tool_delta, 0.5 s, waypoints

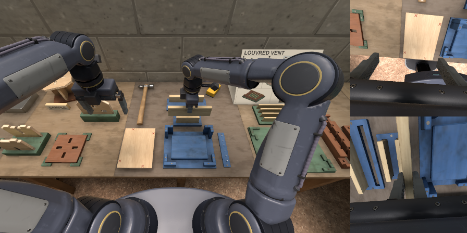R 66 545 451, 0 100 1, 0 1 -100, 14. L -231 414 334, 0 100 0, 100 0 0, 110. Base. Head 0 53. Camera 700, 0 80 60, 100 0 0

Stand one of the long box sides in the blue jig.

R501563520499500500486 L500500500 B500500500
